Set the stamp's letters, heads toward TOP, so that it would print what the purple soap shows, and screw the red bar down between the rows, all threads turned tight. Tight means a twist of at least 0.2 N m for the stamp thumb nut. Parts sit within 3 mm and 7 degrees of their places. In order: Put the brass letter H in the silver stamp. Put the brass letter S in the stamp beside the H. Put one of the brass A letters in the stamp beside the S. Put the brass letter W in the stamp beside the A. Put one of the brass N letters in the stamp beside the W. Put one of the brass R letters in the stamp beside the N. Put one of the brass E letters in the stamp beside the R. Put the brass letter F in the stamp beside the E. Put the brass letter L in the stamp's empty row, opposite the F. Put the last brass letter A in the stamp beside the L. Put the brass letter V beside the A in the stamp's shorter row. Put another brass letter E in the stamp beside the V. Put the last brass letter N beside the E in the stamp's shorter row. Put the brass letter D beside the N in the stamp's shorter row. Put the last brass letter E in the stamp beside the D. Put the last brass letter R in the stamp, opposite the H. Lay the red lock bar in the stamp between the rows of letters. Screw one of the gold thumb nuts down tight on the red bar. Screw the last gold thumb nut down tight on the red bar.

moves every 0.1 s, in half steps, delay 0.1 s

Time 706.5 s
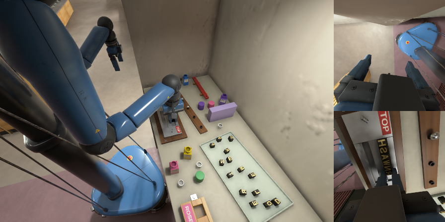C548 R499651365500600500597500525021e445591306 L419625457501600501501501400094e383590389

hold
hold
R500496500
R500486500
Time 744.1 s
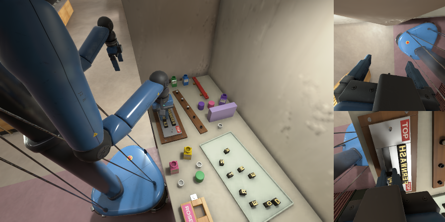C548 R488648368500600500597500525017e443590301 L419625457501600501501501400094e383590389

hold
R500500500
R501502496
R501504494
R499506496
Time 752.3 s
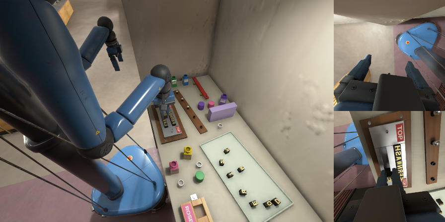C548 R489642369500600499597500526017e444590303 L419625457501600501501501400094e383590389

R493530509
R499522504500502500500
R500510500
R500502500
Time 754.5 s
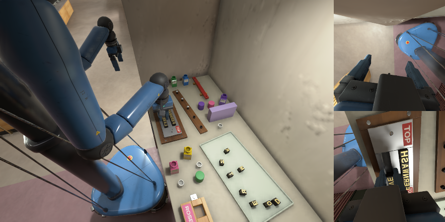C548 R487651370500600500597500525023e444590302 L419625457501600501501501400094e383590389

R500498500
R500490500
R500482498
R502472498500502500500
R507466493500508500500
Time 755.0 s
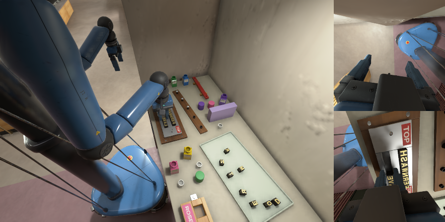C548 R487649369500600500597500525023e444590302 L419625457501600501501501400094e383590389

R522474481500528500500
R538490463500548500500
R559498442500562500500
R577500426500570500500
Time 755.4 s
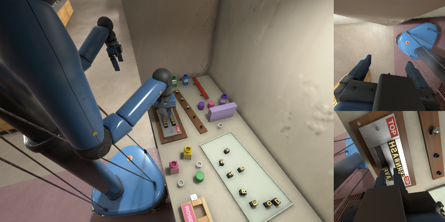C548 R492644365500600500600500505023e443590302 L419625457501600501501501400094e383590389

R588500418500572500500
R592498414498574498500
R594498412498574498500
R594500414498574498500
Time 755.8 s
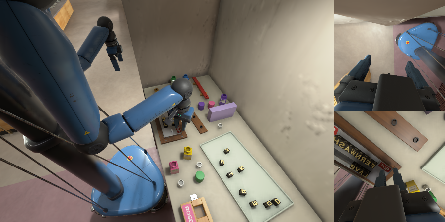C548 R510644347499600500588501452023e441590308 L419625457501600501501501400094e383590389

R594500414498574498500
R594500412498574498500
R594500412498574500500
R590498416500574500500
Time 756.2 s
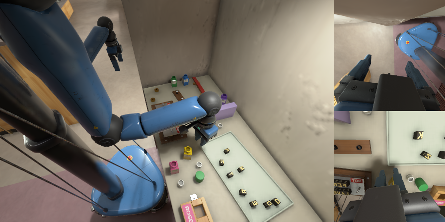C548 R530644328500600500548500413023e452591314 L419625457501600501501501400094e383590389

R578500430500570498500
R561504444498562498500
R538510465498544498500
R520514483498526498500
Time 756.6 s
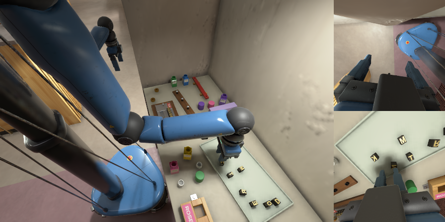C548 R547645312500600501498501400023e467590313 L419625457501600501501501400094e383590389

R507510495
hold
R500498500500500500500
hold
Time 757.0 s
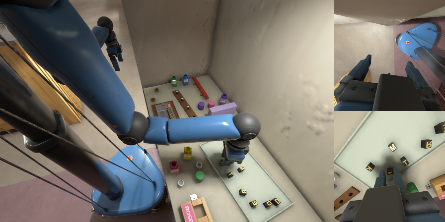C548 R549647310500600500486500401023e469589313 L419625457501600501501501400094e383590389

R500500500
R500506500
R500512498
R500516498
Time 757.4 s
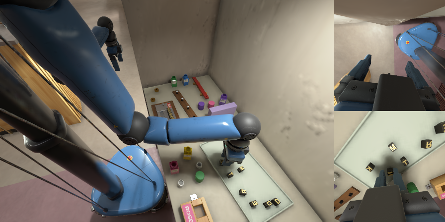C548 R550647310500600500486500401023e470589313 L419625457501600501501501400094e383590389

R498520500
R500520500
R500516500500500500477
hold
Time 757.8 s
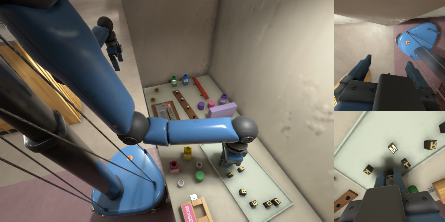C548 R549652310500600500486500401023e470589313 L419625457501600501501501400094e383590389

hold
hold
hold
R500492500
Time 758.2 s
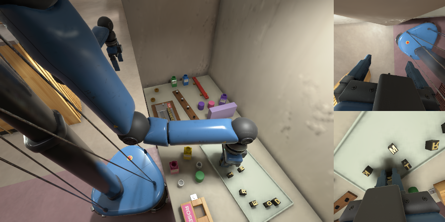C548 R550653310500600500486500401017e470589313 L419625457501600501501501400094e383590389

R500480500
R498462500
R494448503500496500500
R484456516500480500500
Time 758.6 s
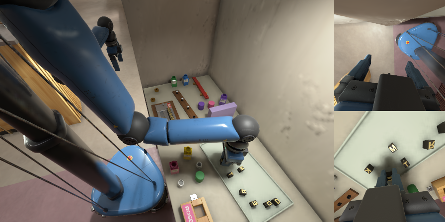C548 R549648310500600500486500401017e469590313 L419625457501600501501501400094e383590389

R468472532500460500500
R445486555500442500500
R425496576500432502500
R412500588500428502500
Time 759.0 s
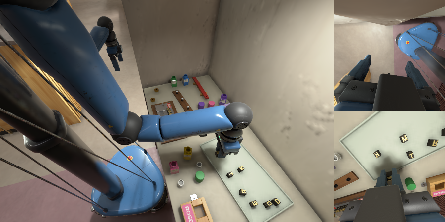C548 R542641317501600500514500401017e462591314 L419625457501600501501501400094e383590389

R407500594502426500500
R405500595502424500500
R405500595500424502500
R407502594500426502500
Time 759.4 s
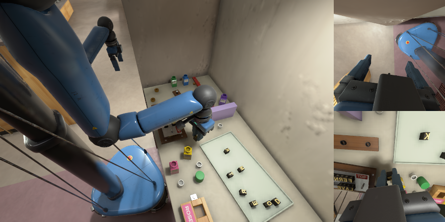C548 R523641337501600499565499424017e447591312 L419625457501600501501501400094e383590389

R407502594502426502500
R407500594502426502500
R409500594502426502500
R418500585502428502500
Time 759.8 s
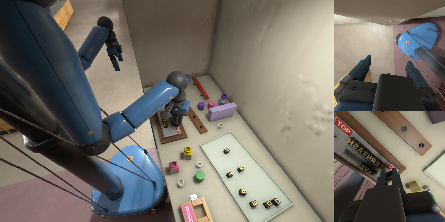C548 R502641358501600499596499471017e442590305 L419625457501600501501501400094e383590389

R430504571500432502500
R454516548500450502500
R477528527502470502500
R491528511502486502500
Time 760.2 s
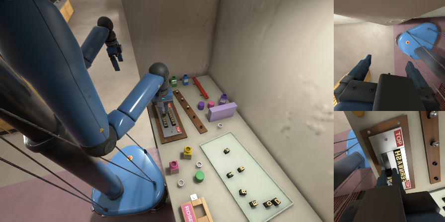C548 R487643373500600499598500519017e446591305 L419625457501600501501501400094e383590389

R498522502
R500512500
hold
hold
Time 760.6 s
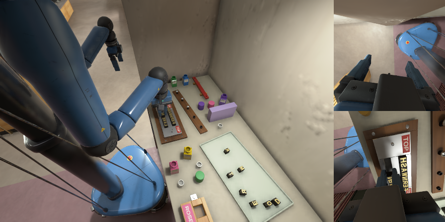C548 R486648374500600500597500525017e447591305 L419625457501600501501501400094e383590389

hold
R500500500
R501502496
R501506496500500498500
R500508498
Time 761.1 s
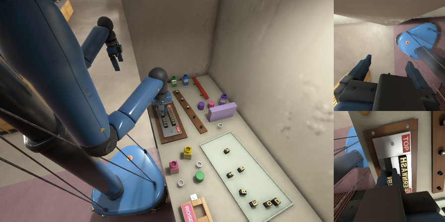C548 R486648374500600500597500525017e446591305 L419625457501600501501501400094e383590389

R500508498
R500510498
R500508498
R500506498
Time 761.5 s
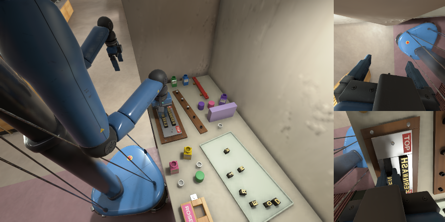C548 R486650373500600500597500525017e446591304 L419625457501600501501501400094e383590389

R502504498
hold
hold
R500502498500500500510
R500502498500500500506
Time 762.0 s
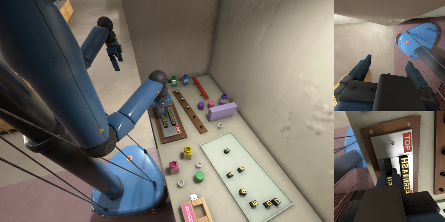C548 R486651373500600500597500525017e446591304 L419625457501600501501501400094e383590389

hold
hold
R500498500
R500490500
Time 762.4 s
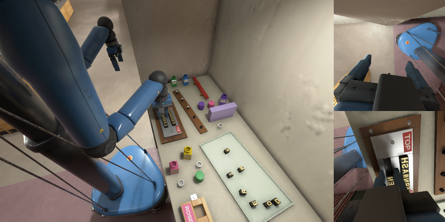C548 R486651373500600500597500525027e446591304 L419625457501600501501501400094e383590389

R500482500
R502472500
R505466495500504500500
R520474481500512500500
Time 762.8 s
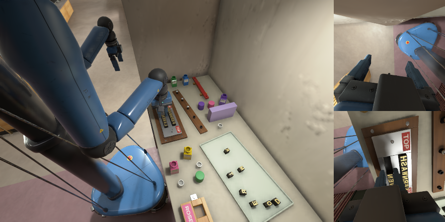C548 R486648373500600500597500525023e446591304 L419625457501600501501501400094e383590389

R536490463500520500500
R557498444500526500500
R576498428500530500500
R586500417500532500500
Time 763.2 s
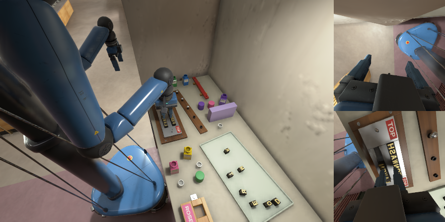C548 R494644365500600500599500511023e443590304 L419625457501600501501501400094e383590389

R588500414498532500500
R590500414498532500500
R592500414498532498500
R592500412498532498500
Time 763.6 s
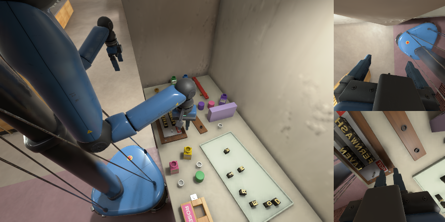C548 R513644347499600501599501487023e443591309 L419625457501600501501501400094e383590389

R592500412498530498500
R592500412498530498500
R592498412498532498500
R592498414500532498500
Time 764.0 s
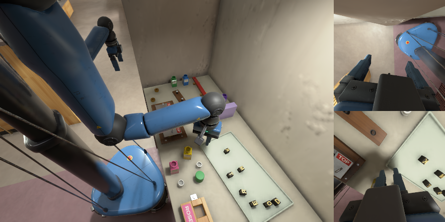C548 R533644328500600500593500464023e455591314 L419625457501600501501501400094e383590389

R594498414500532500500
R592498414498532500500
R592498414498532498500
R592500414498532498500
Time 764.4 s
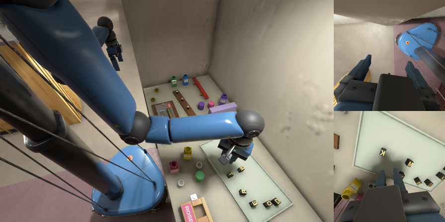C548 R553644308500600501582501443023e473589312 L419625457501600501501501400094e383590389

R592498414498532500500
R590498414500532500500
R586498417500532498500
R576500430498530498500
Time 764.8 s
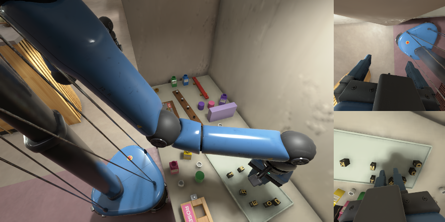C548 R573644289499600501566501424023e495580305 L419625457501600501501501400094e383590389

R560504446498526498500
R538510467500518498500
R518512486500510498500
R505508495
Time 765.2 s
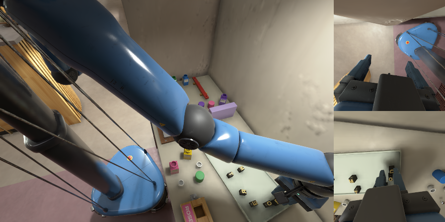C548 R585646277500600500550500413023e510568297 L419625457501600501501501400094e383590389

hold
R500498500500500500500
hold
hold
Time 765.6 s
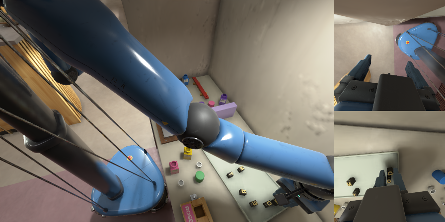C548 R586647276500600500548500412023e512566297 L419625457501600501501501400094e383590389

R502506500
R502512500
R500518500
R500522500
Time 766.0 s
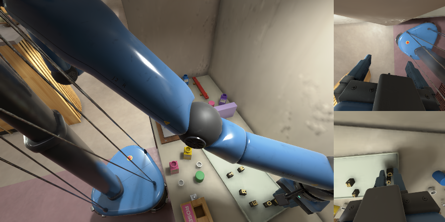C548 R586648276500600500548500412023e513565296 L419625457501600501501501400094e383590389

R500520500
R500516500500498500477
R500508500
hold
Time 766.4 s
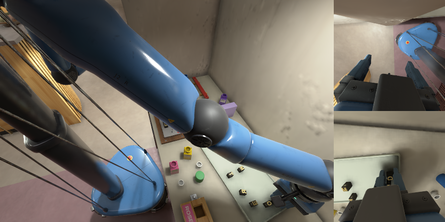C548 R586652276500600500549500413023e515563296 L419625457501600501501501400094e383590389

hold
hold
hold
hold
R500492500
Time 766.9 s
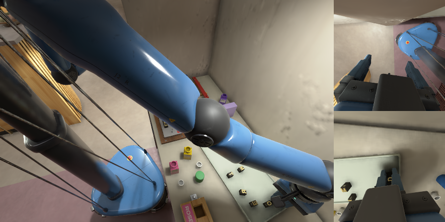C548 R586653276500600500549500413017e515563296 L419625457501600501501501400094e383590389

R500480500
R498462502
R497450504
R486456514500492500500
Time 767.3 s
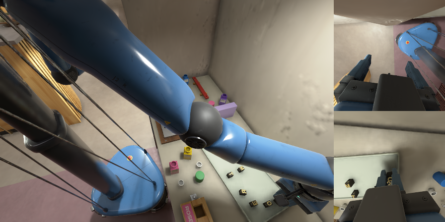C548 R586647276500600500549500413017e513566297 L419625457501600501501501400094e383590389

R469472528500484500500
R446488551500476500500
R428496572500470502500
R416500585500468502500
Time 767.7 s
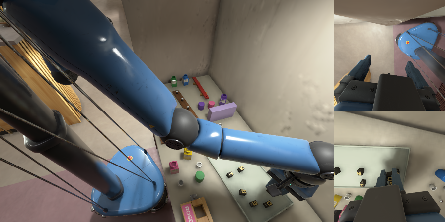C548 R578641285501600500561500421017e502575301 L419625457501600501501501400094e383590389

R409500592500468500500
R405502593500468500500
R407502592500468502500
R407502592500468502500
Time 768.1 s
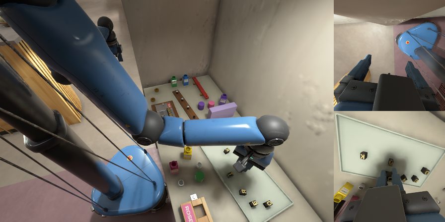C548 R558641304501600499578499438017e481586310 L419625457501600501501501400094e383590389

R407502592502468502500
R407502592502468502500
R407502592500468502500
R407502592500468500500
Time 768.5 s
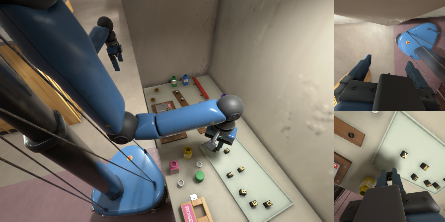C548 R538641325500600499591500458017e461591315 L419625457501600501501501400094e383590389

R407502592502468500500
R407502592502468502500
R409502592502468502500
R409502594500468502500
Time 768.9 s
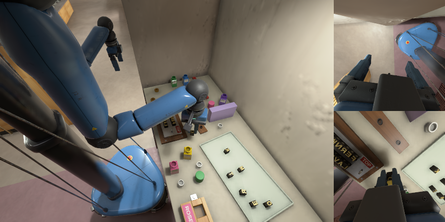C548 R518641345501600499598499481017e447591312 L419625457501600501501501400094e383590389

R409502594500468502500
R409502592502468502500
R411504590502468502500
R419504581502468502500
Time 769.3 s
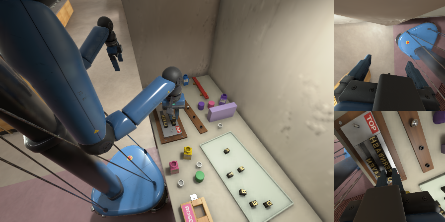C548 R498641365501600499600499505017e444591306 L419625457501600501501501400094e383590389

R434504567502470502500
R457516546500480502500
R477528525500488500500
R491530509
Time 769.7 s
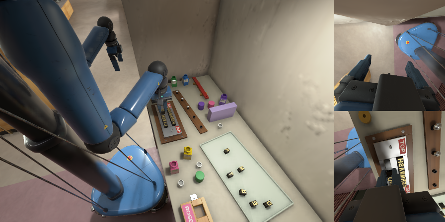C548 R486644377500600499597500523017e448591307 L419625457501600501501501400094e383590389

R498524502
R500512500
hold
hold
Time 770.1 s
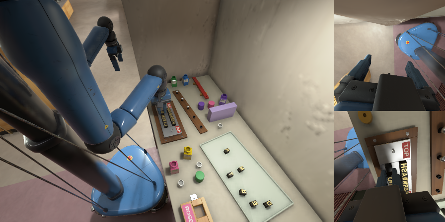C548 R485648378500600500597500525017e448591307 L419625457501600501501501400094e383590389

R500500500
R499502496
R501506494
R501508496
R500508498
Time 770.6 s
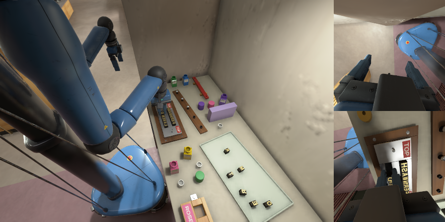C548 R485649377500600500597500525017e448591306 L419625457501600501501501400094e383590389

R500508500
R500508500
R500508498
hold
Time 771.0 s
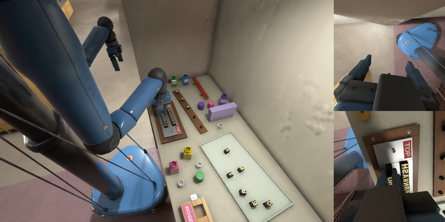C548 R485651377500600500597500525017e448591306 L419625457501600501501501400094e383590389

hold
R500502498500500500510
R500502498500500500506
hold
hold
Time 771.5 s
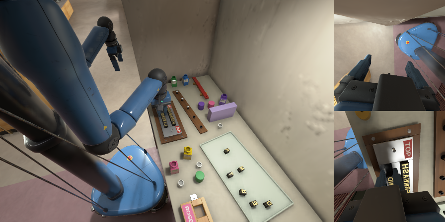C548 R485651377500600500597500525026e448591306 L419625457501600501501501400094e383590389

R500498500
R500492500
R500482500
R504464498
